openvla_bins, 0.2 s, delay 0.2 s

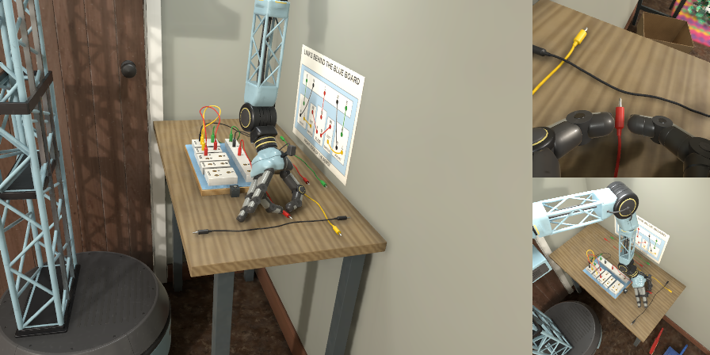R 50 90 1191, 26 93 -25, -81 7 -59, 13, tips 0 -20 158, 30 124 157, 0 17 160, -30 119 162. Camera 616, 8 -89 -44

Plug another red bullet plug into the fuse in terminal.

128 125 126 128 128 128 23 128 128 128 128 128 128 128 128 128 128 129 127
